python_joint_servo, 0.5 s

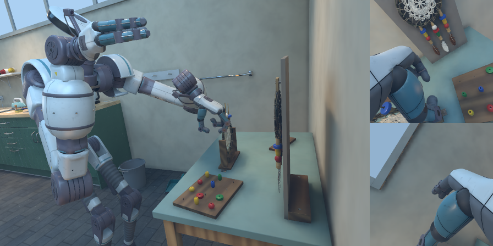R joints 68 14 4 132 19 -82 101, 739 -226 596, 73 68 3, 68 -73 -9, 119, tips 21 -14 152, 30 130 154, 6 130 155. L joints 79 39 -49 120 32 -101 63, 711 135 204, 0 0 -100, -99 -17 0, 22, tips 24 -29 133, 25 -87 135, 9 -55 93. Torso joints 423. Base. Camera 1161 -660 501, -58 77 -25, 81 57 -13
right.servo_j([1.185, 0.253, 0.072, 2.305, 0.331, -1.437, 1.758])
right.gripper.move(0.119)
right.move_thumb(0.021, -0.014, 0.152)
right.move_index(0.030, 0.130, 0.154)
right.move_middle(0.006, 0.130, 0.155)
left.servo_j([1.375, 0.680, -0.862, 2.088, 0.560, -1.756, 1.101])
left.gripper.move(0.022)
left.move_thumb(0.024, -0.029, 0.133)
left.move_index(0.025, -0.087, 0.135)
left.move_middle(0.009, -0.055, 0.093)
torso.move(0.423)
base.move(0.000, 0.000, 0.000)

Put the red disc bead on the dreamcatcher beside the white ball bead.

right.servo_j([1.184, 0.253, 0.073, 2.305, 0.333, -1.435, 1.757])
left.servo_j([1.337, 0.514, -0.998, 1.977, 0.389, -1.718, 1.180])
left.move_middle(0.009, -0.054, 0.092)
